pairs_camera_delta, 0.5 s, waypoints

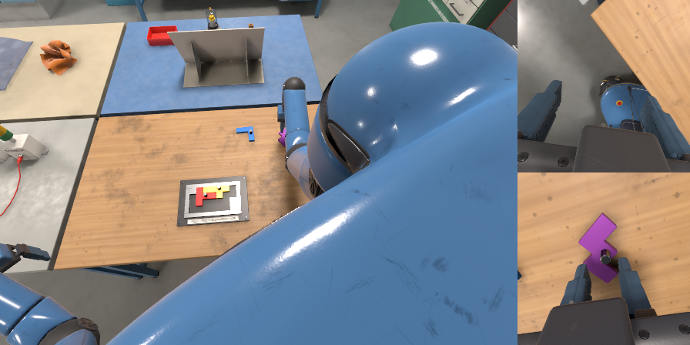R 122 -186 1017, 0 47 88, 100 1 -1, 34. L -622 260 629, 0 47 88, 71 -62 33, 94. Base. Head -45 62. Camera 877, 0 -47 -88

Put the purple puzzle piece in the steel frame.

R: position x=+3 y=+11 z=+26 rotation rx=+0.0 ry=-0.4 rz=-0.9 | L: position x=+0 y=+0 z=+0 | base forward=+0 left=+0 turn_left=+0.0
